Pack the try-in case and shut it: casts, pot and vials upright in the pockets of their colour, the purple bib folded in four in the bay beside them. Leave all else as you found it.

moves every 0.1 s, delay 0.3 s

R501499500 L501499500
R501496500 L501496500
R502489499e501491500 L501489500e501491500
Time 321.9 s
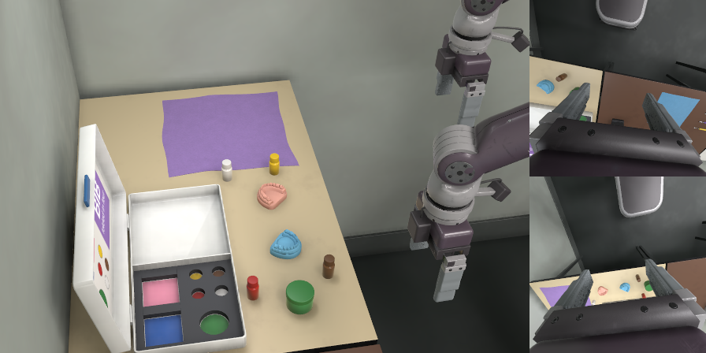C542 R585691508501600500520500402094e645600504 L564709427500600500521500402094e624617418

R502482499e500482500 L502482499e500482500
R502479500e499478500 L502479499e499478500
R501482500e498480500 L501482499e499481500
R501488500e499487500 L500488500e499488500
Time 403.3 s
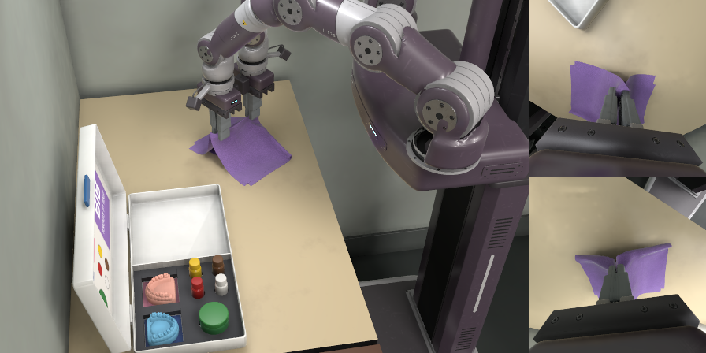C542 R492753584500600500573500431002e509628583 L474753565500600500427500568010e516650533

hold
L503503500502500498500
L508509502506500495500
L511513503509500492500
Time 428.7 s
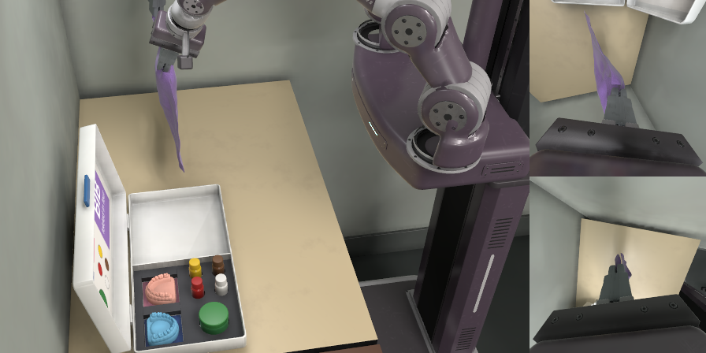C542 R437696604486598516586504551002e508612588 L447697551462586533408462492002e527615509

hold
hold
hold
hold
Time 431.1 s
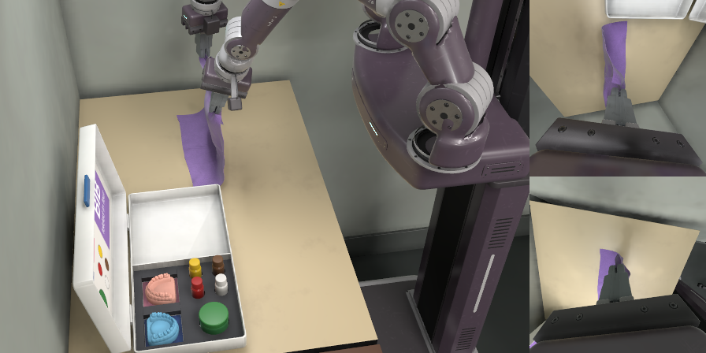C542 R463729610491599509586503551002e508614594 L473729556473592528404473495002e528622517

R540536507497500497500 L540536507498501493500
R539536507497500497500 L539536507499501494500
R538534506498500497500 L538534506499501494500
R536531506498500498500 L537531506499501495500
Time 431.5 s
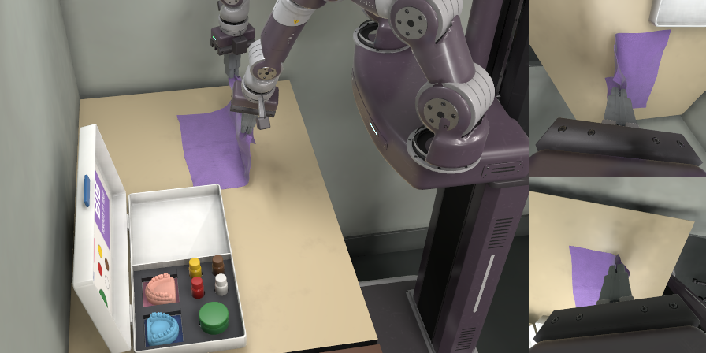C542 R480745613496600504586501550002e505621601 L490746559483595526402483497002e529630522

R532526506 L533527505
R529522505 L529523505
R525518504 L525518504501500499500
R521515503 L521515503
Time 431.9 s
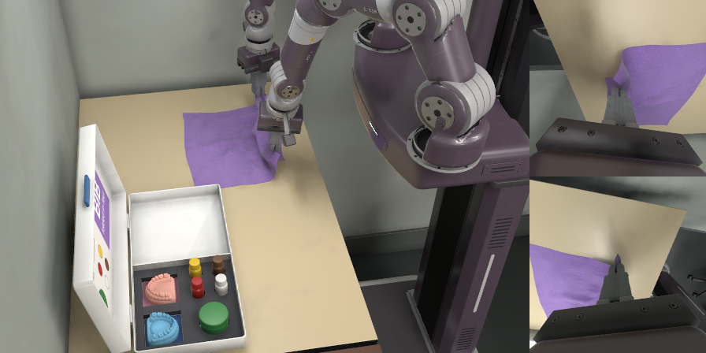C542 R496760616500600500586500550002e503632611 L506761562490597523401490498002e533640528

R513508501 L512509502
hold
L501499500
Re505502497 L501499499e500500502
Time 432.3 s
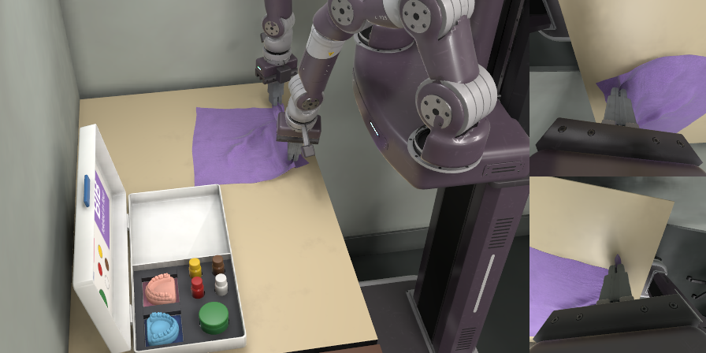C542 R506768617499600500586501550002e511640614 L516769563491597524400491498002e540648529

Le498499502
hold
hold
hold
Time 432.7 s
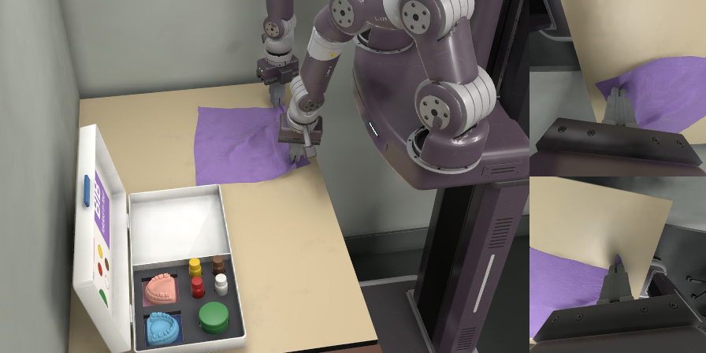C542 R506768617499600500586500550002e513641613 L516769564491597524400491498002e541649529

hold
R501500500
R500500500
L501499499
hold
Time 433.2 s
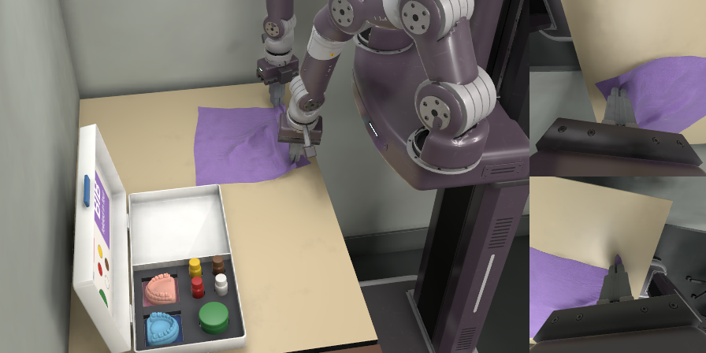C542 R506768617499600500586500550002e514641612 L516769564491597524400491498002e540649529

hold
R501498500500500500540 L501499499500500500540
R501498500500500500540 L501498499500500500540
R501499499500500500531 L501498500500500500540
R501497499 L501497500500500500513
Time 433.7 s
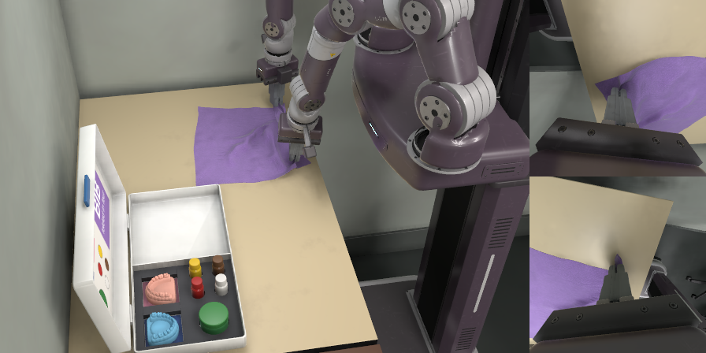C542 R506768618499600500586500550002e514641613 L516769564491597524400491498002e540649529

R500485499 L501490499
R497473498 L500479498
R492469495500504500500 L496471495499500500500
R488473493500508500500 L490469491497499499500
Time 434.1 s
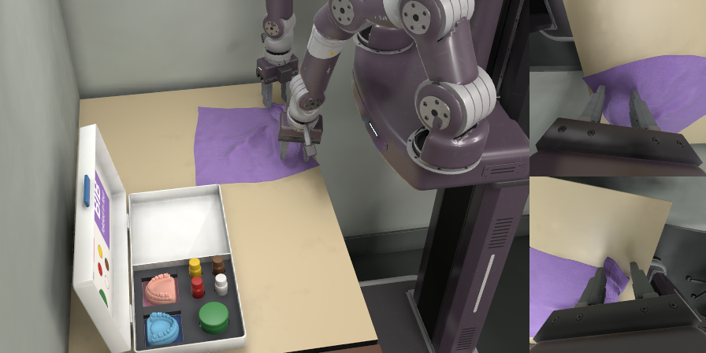C542 R506767618500600500586500550044e513641613 L516768564491597524400491498044e540648529

R486483493499510500500 L483479487495498498500
R488492493499511500500 L478490484492498497500
R488496494500513500500 L476497481490498496500
R487498493500515500500 L473499478489497495500
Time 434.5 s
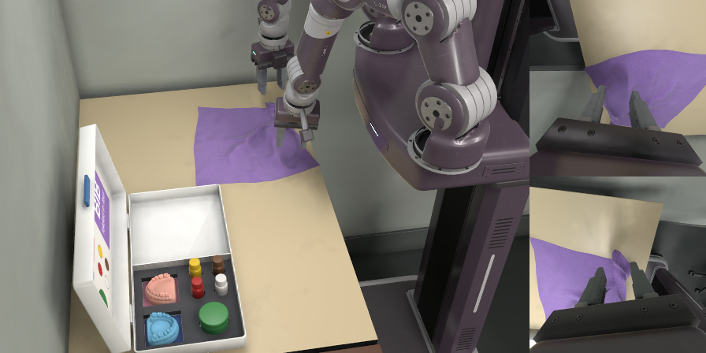C542 R502755616499600501590500544044e515631608 L513756562491597522400492497044e538637529

R486498491499516500500 L472499476489496496500
R486497490499516500500 L477499479490497498500
R488498492500514500500 L484498485493498499500
R493499496500508500500 L492499492496499500500
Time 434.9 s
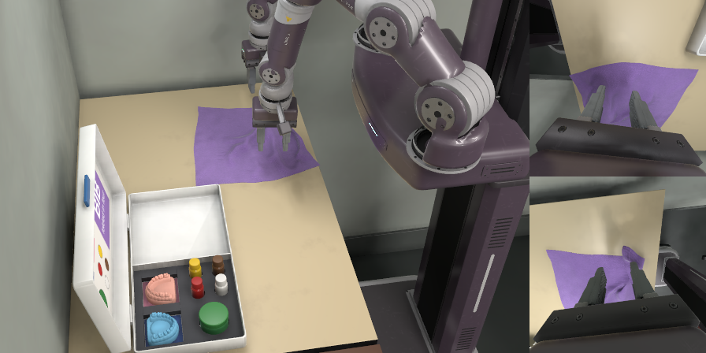C542 R496754613500600500597500524044e513629605 L502754554498600508400498495044e525632532

hold
hold
L501499500
hold
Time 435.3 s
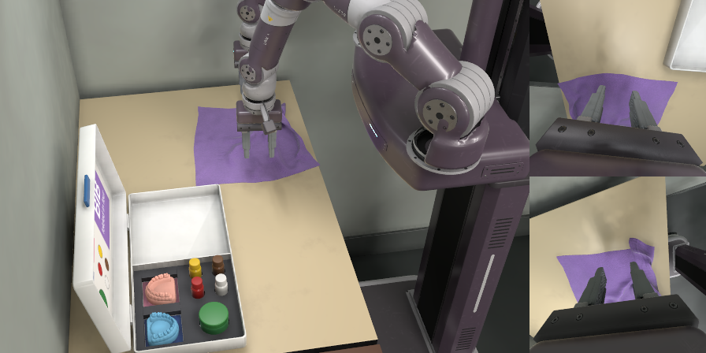C542 R491754611500600500600500508044e511630603 L496754549500600500400500492044e521634530

hold
hold
R501513498500501500497 L500514501
R500527496 L500529502500501499500
R499533496 L499535501
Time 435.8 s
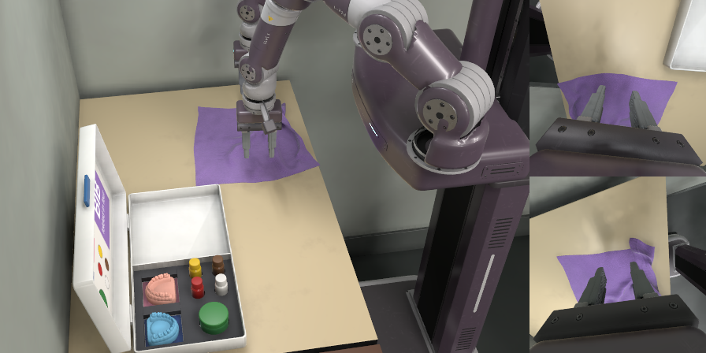C542 R491754611500600500600500508044e511630603 L496754549500600500400500492044e522634530

R500530498 L499532500
R502520498500501501500 L501522499
R502511499 L502512499
R501506499 L502507500
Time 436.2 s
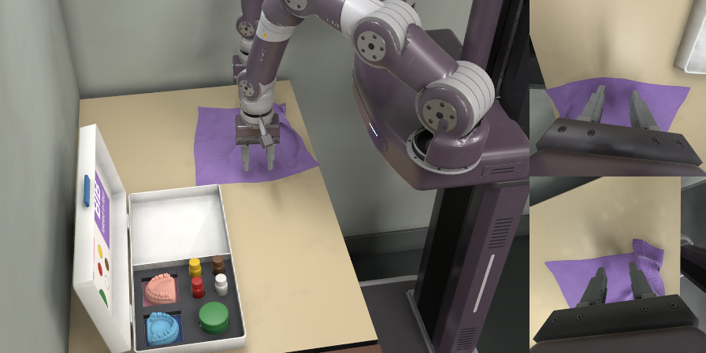C542 R491765610501600500600499507041e506638604 L495766550501600499400501493044e518643533

R501505499 L501506500
hold
hold
R500504500500500500490 L501505499500500500490
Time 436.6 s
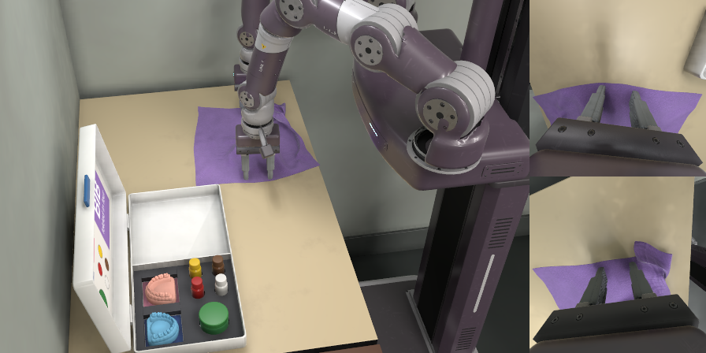C542 R491770610500600500600500506041e504644605 L495771550500600500400500493044e517649534

R500504500500500500490 L501506499500500500490
R500504499500500500490 L501506499500500500490
L501506499500500500490
L501506499500500500490
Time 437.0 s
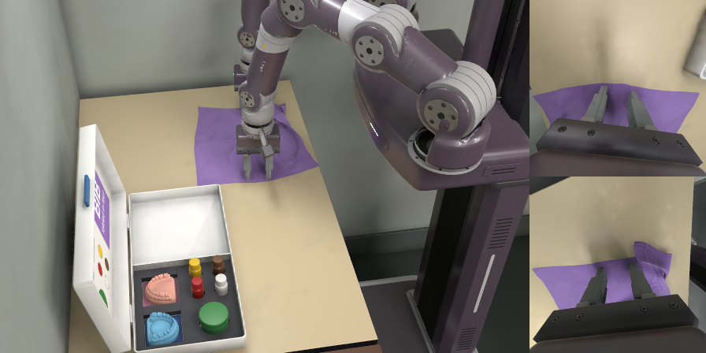C542 R491770610500600500600500507041e504644605 L495771550500600500400500493034e517649534

R500503499500500501490 L501505499500500500490
R500498499500500501490 L501499499500500500491
R500491500500500500490 L501492499500501500492
R500485500500500500490 L501486499
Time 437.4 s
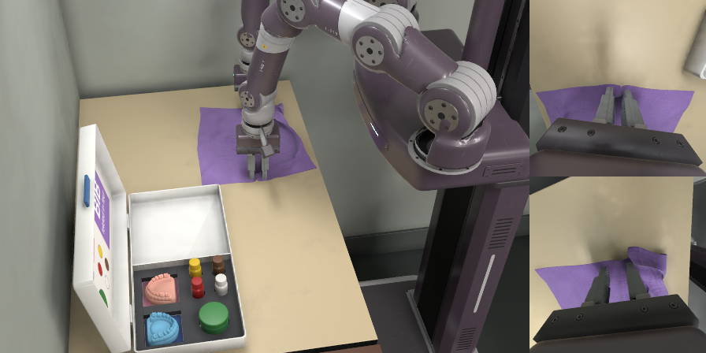C542 R491770610500600500600500506021e503645605 L495771550500600500400500493015e517649534

R502484499500500501494 L502484498501500500495
R502490498500500501489 L502490498
hold
hold
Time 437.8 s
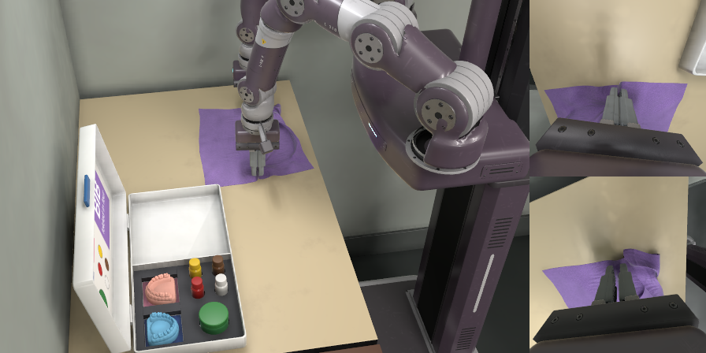C542 R491767610500600500600500506001e505641604 L495767550500600500400500494002e518646534

hold
hold
L502499499
hold
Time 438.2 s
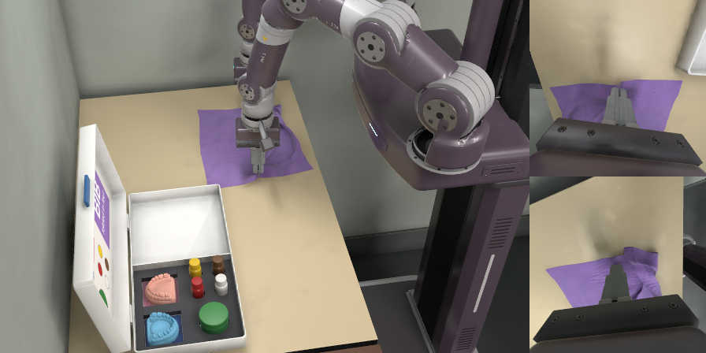C542 R491765610500600500600500506000e506640604 L495766550500600500400500493002e518644533

hold
hold
R501498500500500500538
hold
hold
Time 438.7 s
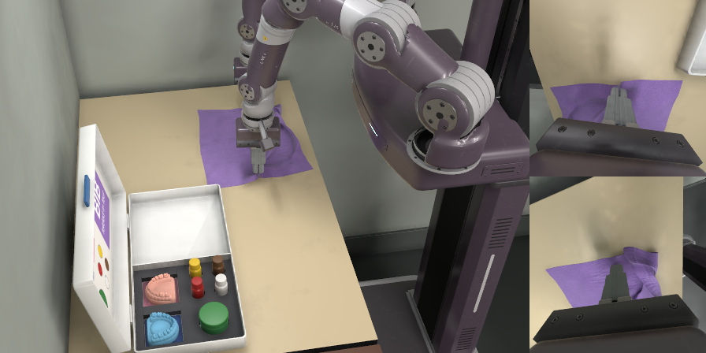C542 R491765610500600500600500506000e506639604 L495766550500600500400500493002e518644533

R501499497500499500500
R502499489500493499500
R502501482501488499500
R502507484501490500500
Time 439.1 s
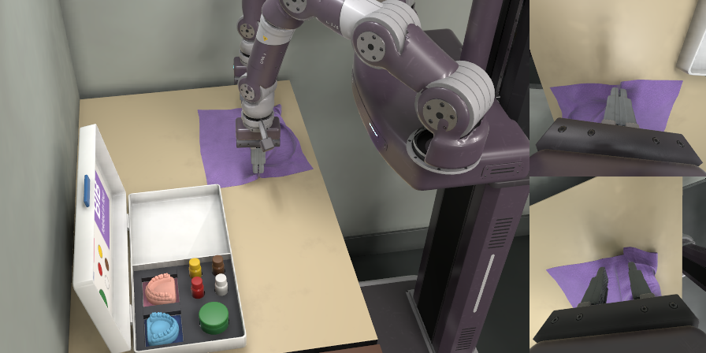C542 R491765610500600500600500507038e506639604 L495766550500600500400500493002e518644533

R501513490500495500500
R501513495
R501508498
R501505499
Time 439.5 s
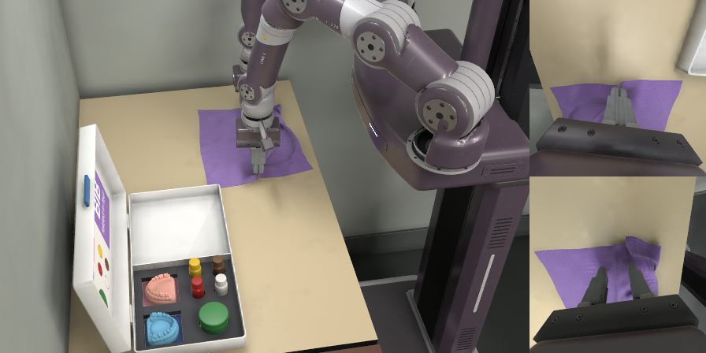C542 R492767604501600501598499519038e505640600 L495766550500600500400500493002e518644533

R502504499
R502504499
hold
hold
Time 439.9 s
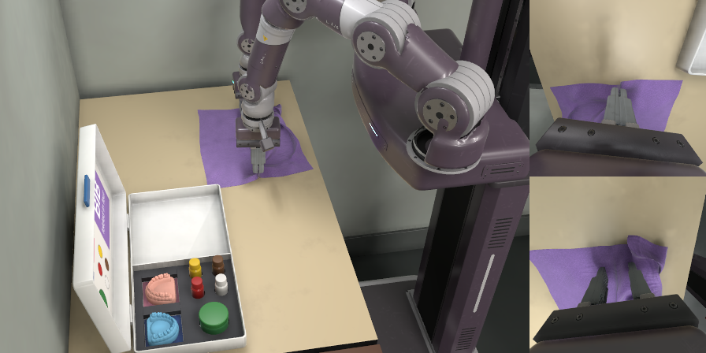C542 R491770603501600500598499520038e503644600 L495766550500600500400500493002e518644533

R502505499500500500490
R502506499500500500490
R502506499500500500490
R502506499500500500490
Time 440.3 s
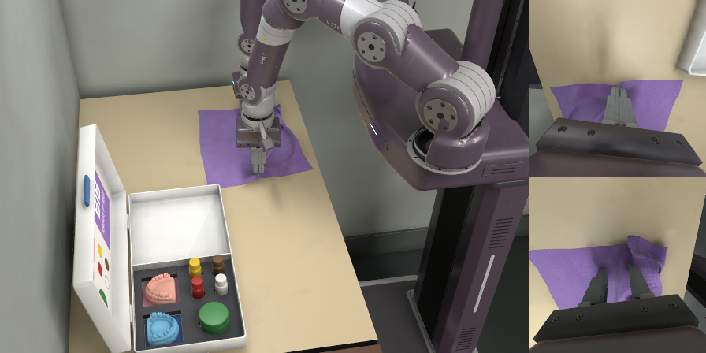C542 R491770603501600500598499520038e503644600 L495766550500600500400500493002e518644533

R502506499500500500490
R502505499
R502499499500500500490
R501492500500500500491
R500486500500500501491
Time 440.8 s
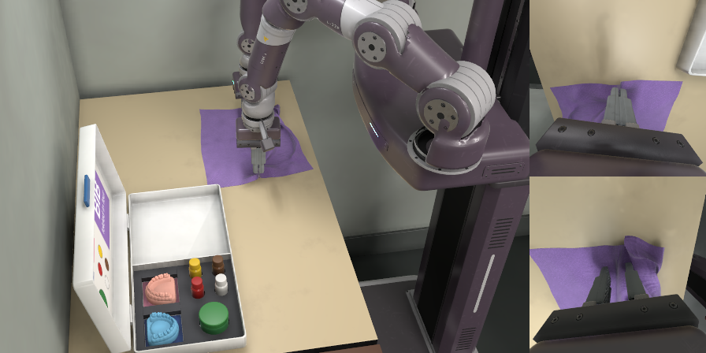C542 R491770603501600500598499520027e502644600 L495766550500600500400500493002e518644533

R502484499500500501495
R502490499
hold
hold
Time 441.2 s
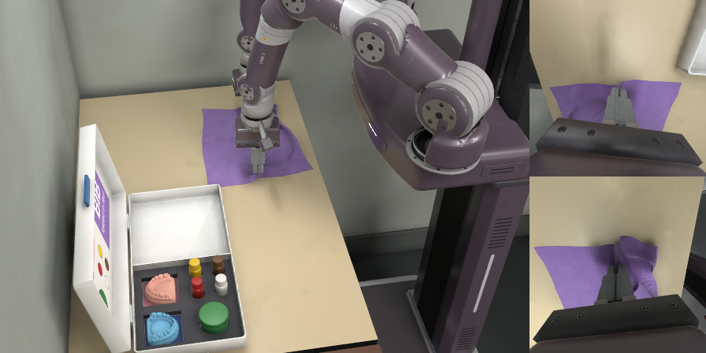C542 R492768604501600500598499520006e503641600 L495766550500600500400500493002e518644533

hold
hold
R501484500500501500500 L501485498
R501469502500503500500 L501470497
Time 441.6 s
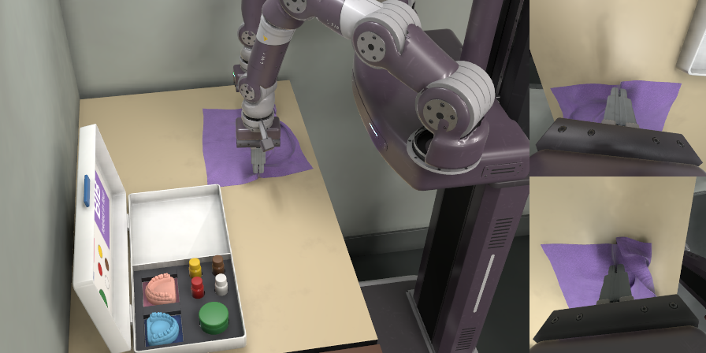C542 R492765603500600500598500520002e504639600 L495766550500600500400500493002e518644533

R501457503500504500500 L502457496
R500451503500505500500 L502452494
R497449500 L499449493
R493451495 L496452491499499499500
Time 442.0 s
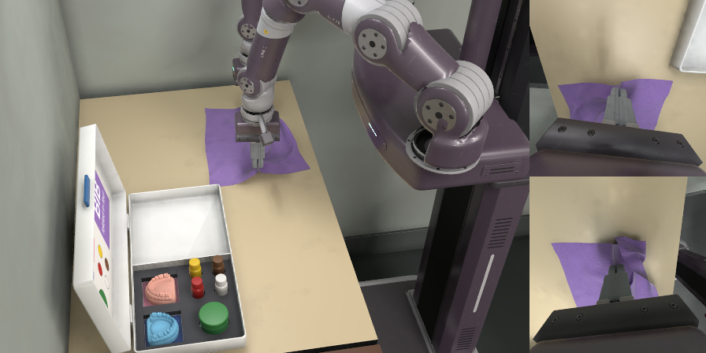C542 R492759604500600500598500518002e507634599 L495760550500600501400500493002e520639531

R483460489500495499500 L494462487499494499500
R473472485500489499500 L494473484499489499500
R465483481501485500500 L495484483499486499500
R462490479501484500500 L496491484499484500500
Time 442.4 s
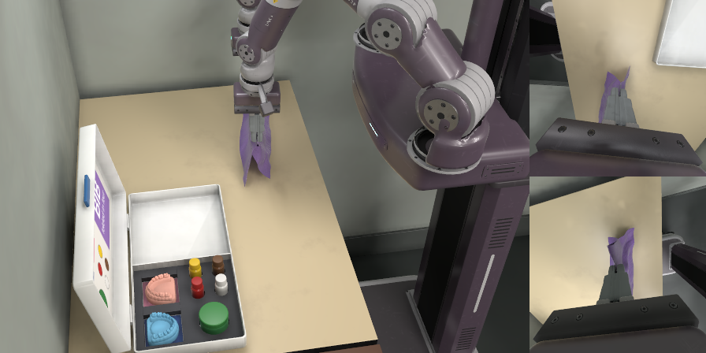C542 R490739604500600500599500514002e518617595 L494739548500600501400500493002e526623525

R462494477500483500500 L497496484499482500500
R462496476500482501500 L497498485499482500500
R463497475500482501500 L497499486499482499500
R463498474500482501500 L496499487499482499500
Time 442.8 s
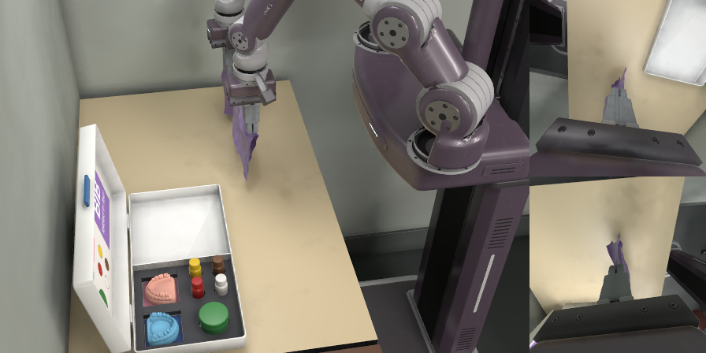C542 R477731596501600500595499533002e515616589 L491731542500600501403500474002e528617519

R463498472500482501500 L495499488499482500500
R463498472500483501500 L494500489499483500500
R466498473500484501500 L495500490499484500500
R471498475500485502500 L495500492500485499500
